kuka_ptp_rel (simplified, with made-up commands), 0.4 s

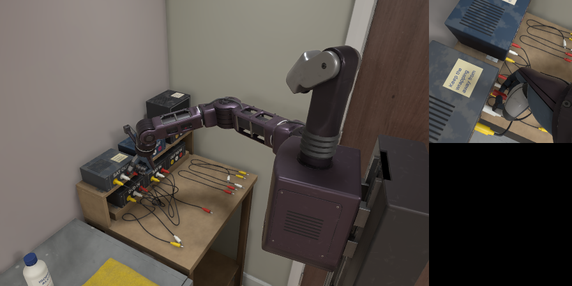R joints 86 36 -97 76 76 -71 156, 624 -172 959, 44 50 -74, -16 -77 -61, 1, tips 14 29 89, 16 47 91, 6 38 53, -8 36 47, -18 35 43. Torso joints 706. Base. Camera 56 538 1619, 30 -80 -51, -93 -37 3

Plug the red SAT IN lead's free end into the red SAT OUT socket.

PTP_REL {A1 -0.04, A2 -1.89, A3 0.51, A4 -3.89, A5 1.56, A6 -1.14, A7 -1.34}
GRIP(0.0)
SET_thumb({thumb_x 0.0, thumb_y 2.1, thumb_z -2.1})
SET_index({index_x 0.6, index_y -1.2, index_z -1.2})
SET_base({forward -0.3, left 0.0, turn_left -0.02})
